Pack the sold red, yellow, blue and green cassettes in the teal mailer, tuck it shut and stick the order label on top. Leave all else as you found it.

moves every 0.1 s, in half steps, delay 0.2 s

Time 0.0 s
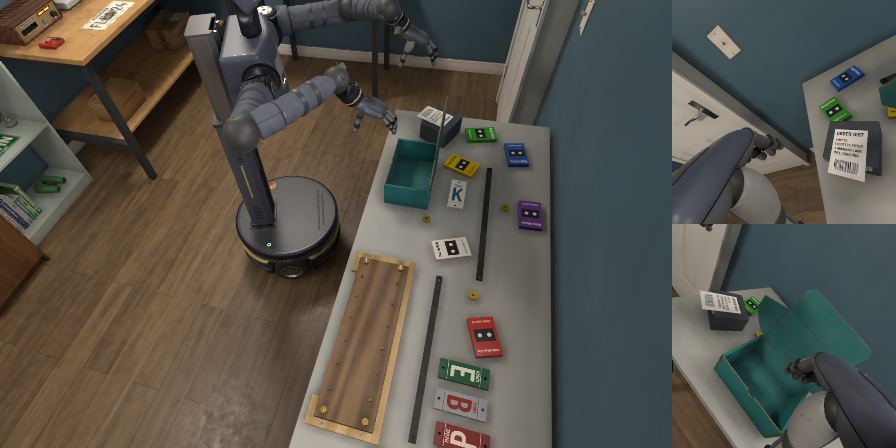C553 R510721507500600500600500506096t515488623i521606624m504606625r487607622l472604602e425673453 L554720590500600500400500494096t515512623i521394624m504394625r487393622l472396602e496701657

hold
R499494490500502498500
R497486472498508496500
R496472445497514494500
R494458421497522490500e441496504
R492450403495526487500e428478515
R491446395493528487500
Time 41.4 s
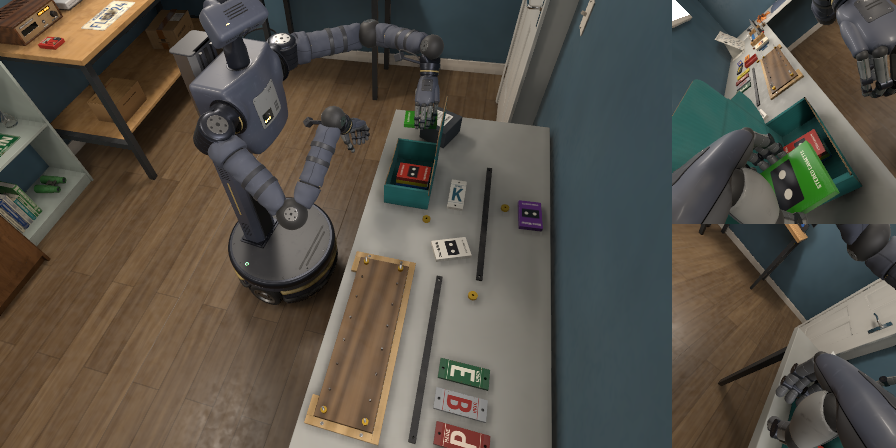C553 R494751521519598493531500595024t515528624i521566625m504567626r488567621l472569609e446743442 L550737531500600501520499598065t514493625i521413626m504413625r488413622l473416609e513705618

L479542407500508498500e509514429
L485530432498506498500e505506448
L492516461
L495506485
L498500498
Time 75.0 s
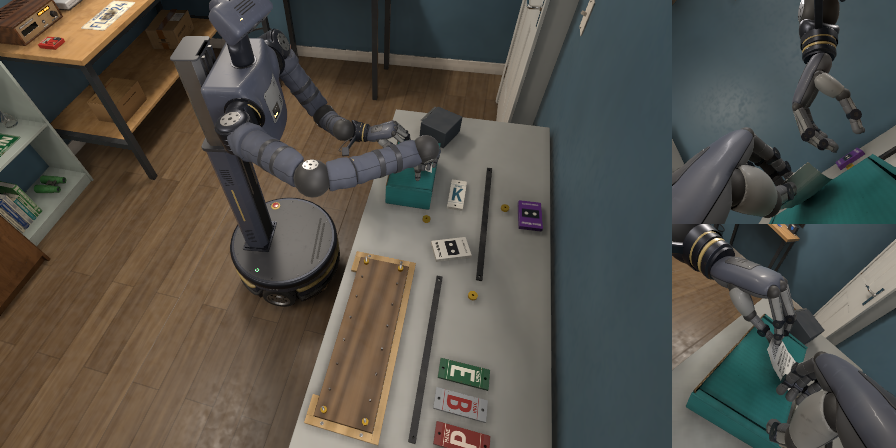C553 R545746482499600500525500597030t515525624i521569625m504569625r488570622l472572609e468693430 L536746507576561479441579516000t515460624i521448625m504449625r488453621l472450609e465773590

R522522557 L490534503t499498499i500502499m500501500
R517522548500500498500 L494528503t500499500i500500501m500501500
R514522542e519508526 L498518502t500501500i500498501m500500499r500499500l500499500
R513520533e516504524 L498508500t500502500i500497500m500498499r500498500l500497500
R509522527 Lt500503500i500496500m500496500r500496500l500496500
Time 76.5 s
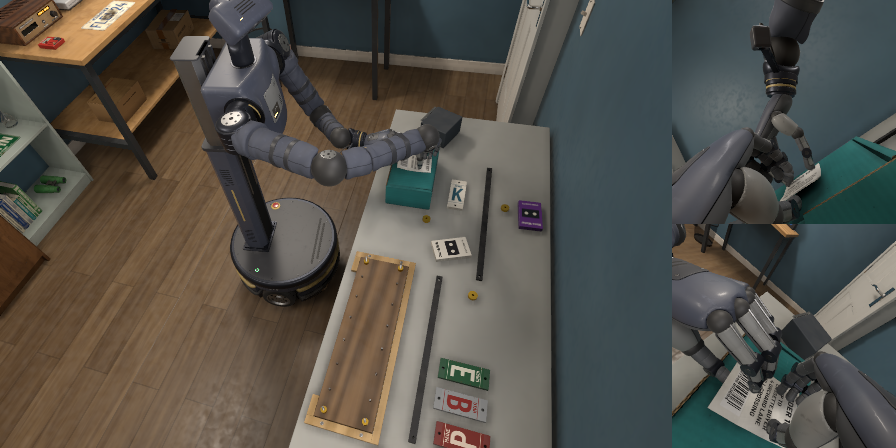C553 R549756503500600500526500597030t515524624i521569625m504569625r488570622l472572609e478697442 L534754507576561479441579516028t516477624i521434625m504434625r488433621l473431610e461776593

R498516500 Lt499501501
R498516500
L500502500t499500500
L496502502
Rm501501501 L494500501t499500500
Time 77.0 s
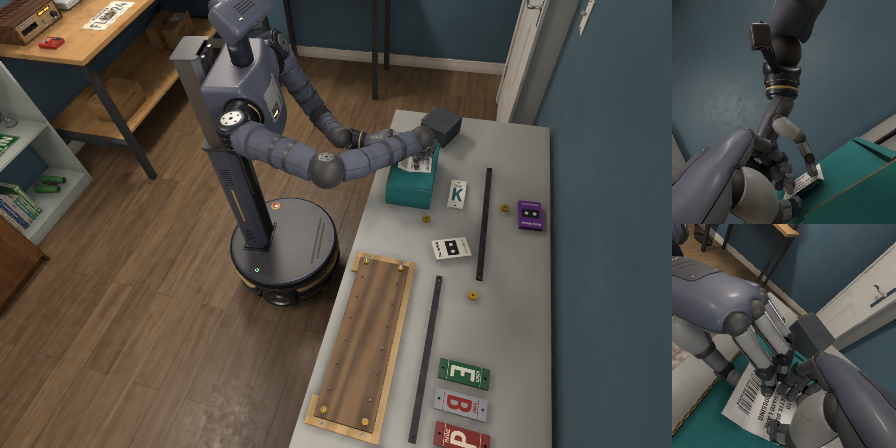C553 R547758504501600500526500597030t515524624i521569625m504569625r488570622l472572609e477698440 L534754507576561479441579516028t515477625i521434625m504434625r488433621l473431610e461775593

L492500503t499500500
L490500503t500497500
L488498503t501496500
L488496503
L490498503
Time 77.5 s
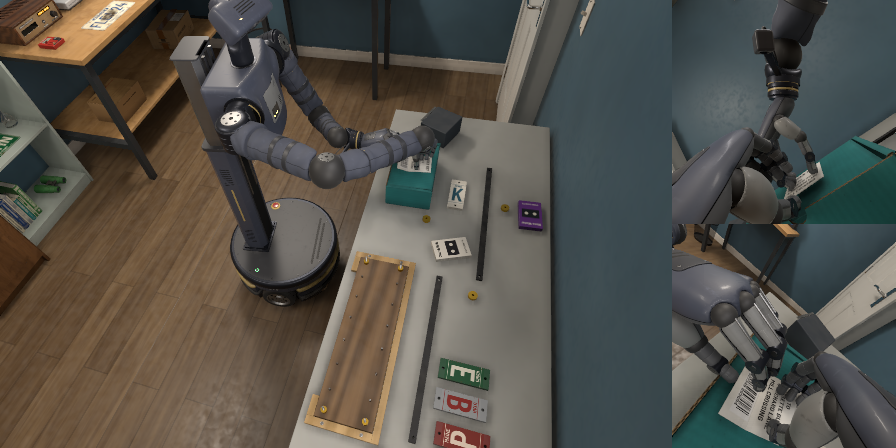C553 R547758504501600500526500597030t515524624i521569625m504569625r488570622l472572609e477698440 L531754508576561479441579516026t514475625i521434625m504434625r488433621l473431610e459776594

Rt501501501
Rm500502502 L500500502
hold
Rm499502501
hold
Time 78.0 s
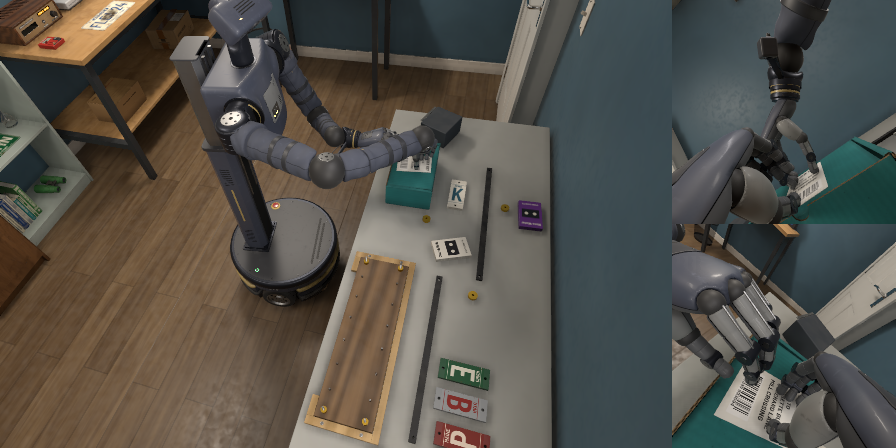C553 R547758504501600500526500597030t515524625i521569625m504569625r488570622l472572609e477698440 L529754509576561479441579516023t515473625i521434625m504434625r488433621l473431610e458777594

Rm499503501
L504502498
Rt502500500m500503501
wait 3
R498508500t502500499e500498500 L496496502
R496500500m500504501e496488498 L489488505
R488490503e493488491 L480476516e499500508
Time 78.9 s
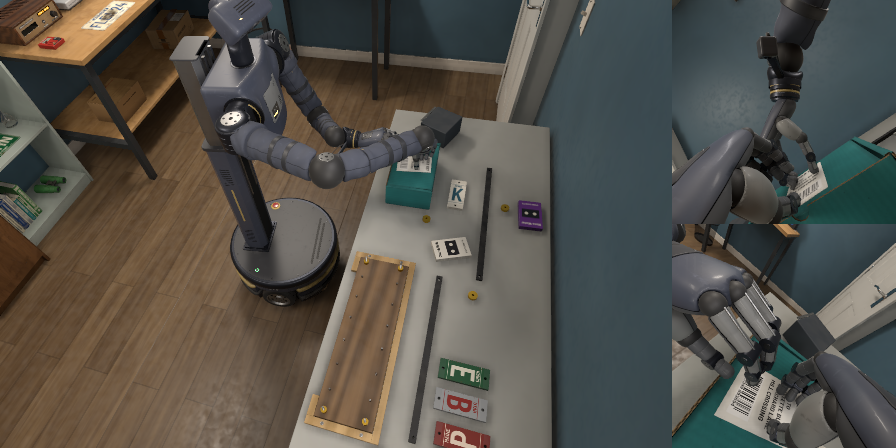C553 R547758504501600500526500597030t514524625i521569625m504569625r488570622l472572609e477698440 L529754509576561479441579516023t515473625i521434625m504434625r488433621l473431610e458777594

R475482506t499500500 L477464532t500504500i500496500m500496500r500496500l500496500e500498518
R461486512m500499500 L482454554t500513500i500488500m500487500r500489500l500488500e505496533
R450498515m500497499 L495448574t500520500i500480500m500482500r500485501l500480499e511494547
R461510512 L506448583t500518500i500482500m500484500r500482500l500486500e516490556
R475518506 L510450583m500489500e518488556
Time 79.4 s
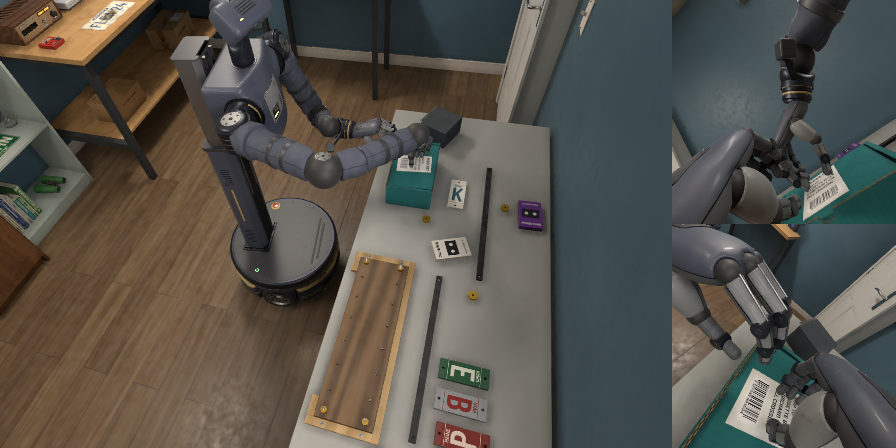C553 R541755505500600500526500597031t516525624i521569625m504572626r488570622l472572609e474694437 L525746516576561479441579516034t515477625i521429625m504429626r488429622l473426610e458777598

R488518503 L509462565l500498500e514488544
R496516500 L506474541l500497499e509490529
L502488520
R498508500
Rt500503500i500499500m500499500
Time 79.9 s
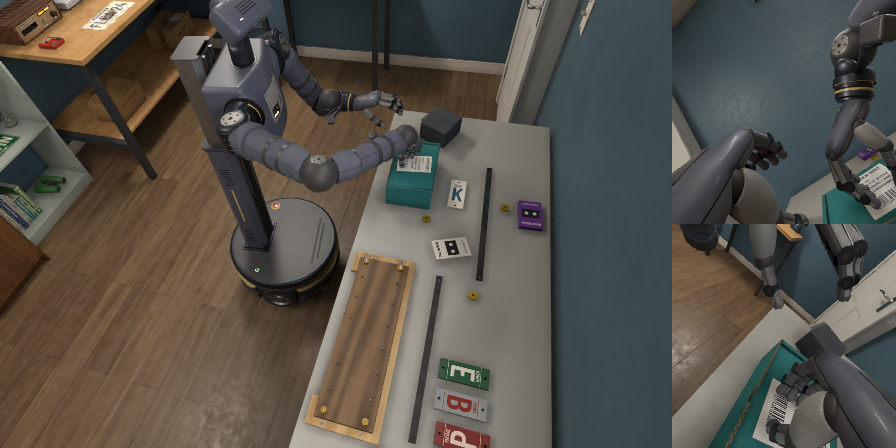C553 R535758507501600500526500597030t515525624i521569625m504569625r488570622l472572609e472694434 L526734534576561479441579516069t515495625i521411625m504411626r488411622l473410609e462774611

hold
hold
Ri500499500
R500498500
R500482500
R493458487
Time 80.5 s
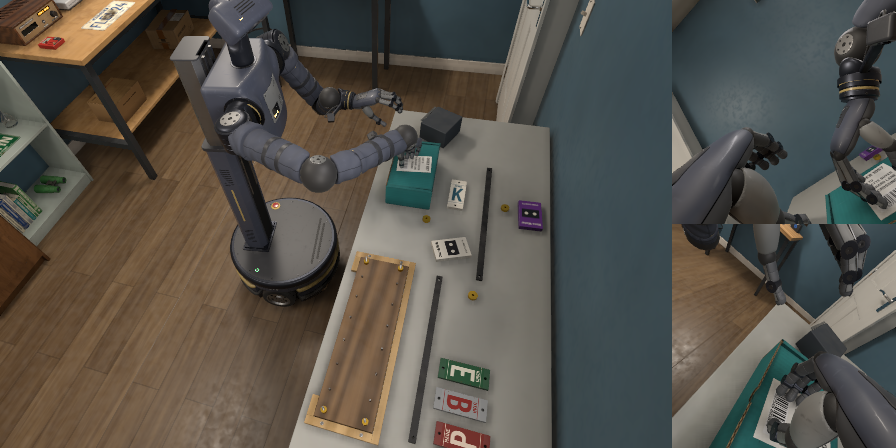C553 R535758507501600500526500597028t515525624i521568625m504569625r488570622l472572609e472694434 L526734535576561479441579516069t515496625i521411625m504411626r488411622l473409609e462774612

R481436468t500497500i500502500m500501500
R466430440t500489500i500509500m500509500r500508500l500508500e448468455
R448436414t500481500i500517500m500516500r500513500l500516500e428474440
R440442399t500481500i500518500m500517500r500518500l501515500e414486435
R440444395i500512500m500512500e412494441
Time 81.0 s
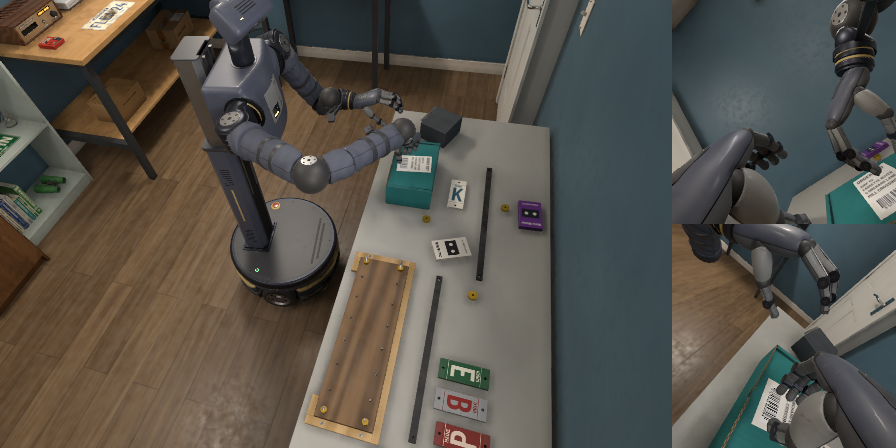C553 R531746500501600500526500597033t515523624i521571625m504571625r488572622l472574610e465689428 L526734535576561479441579516069t515496625i521411625m504411626r488411622l473409609e462774612

R449452410l501503499e424494456
R462466436l500503499
R478482464
R491492485
hold
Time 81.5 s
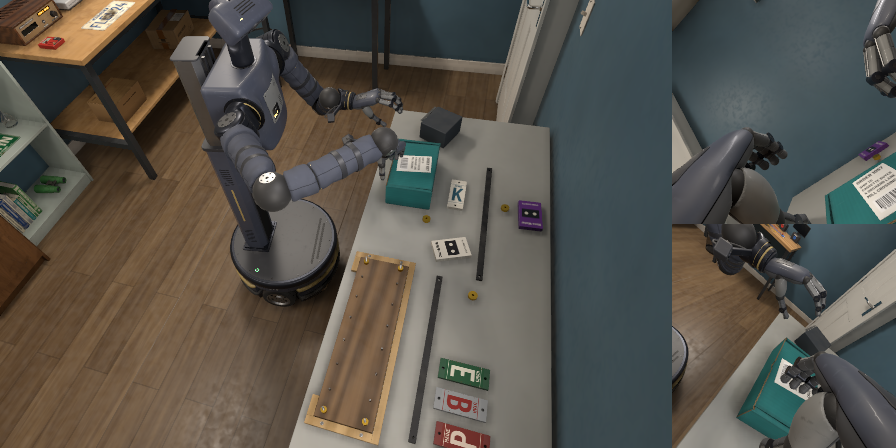C553 R516733475501600500526500597070t515505624i521589625m504589625r488590622l473590609e444687414 L526734535576561479441579516069t515496625i521411625m504411626r488411622l473409609e462774612

hold
hold
hold
hold
hold
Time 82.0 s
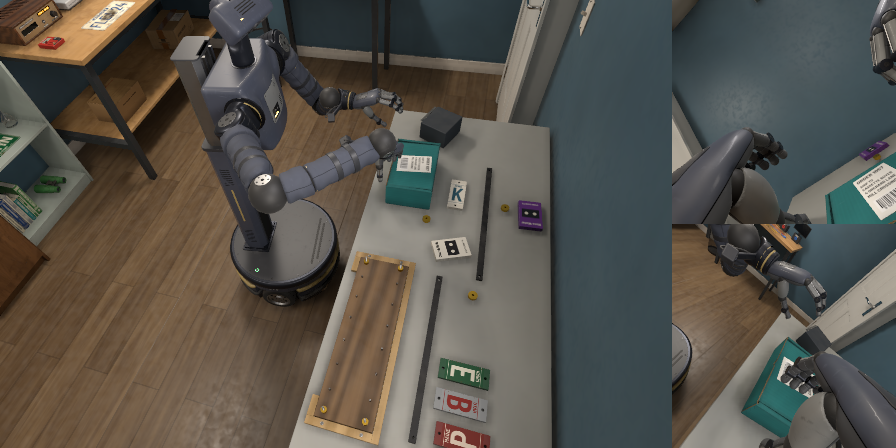C553 R515731473500600500526500597070t515504624i521589625m504589625r488590622l473592608e442687413 L526734535576561479441579516069t515496625i521411625m504411626r488411622l473409609e462774612

hold
hold
hold
hold
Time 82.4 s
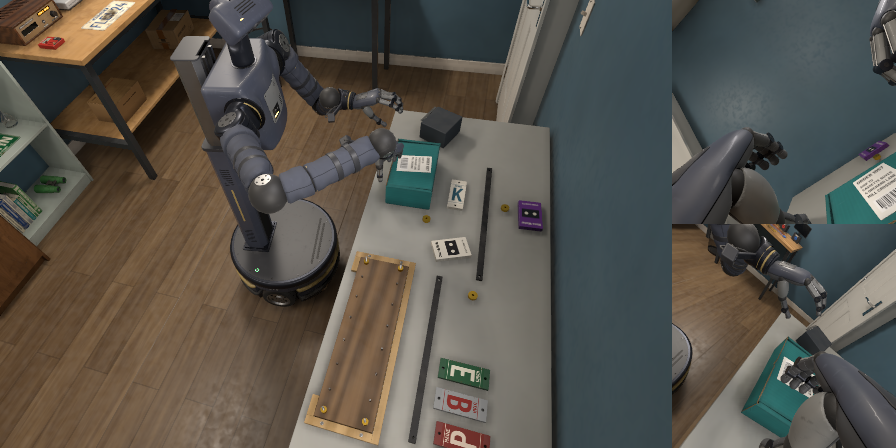C553 R515732473500600500526500597070t515504624i521589625m504589625r488590622l473592608e442687413 L526734535576561479441579516069t515496625i521411625m504411626r488411622l473409609e462774612

hold
hold
R500500500
done
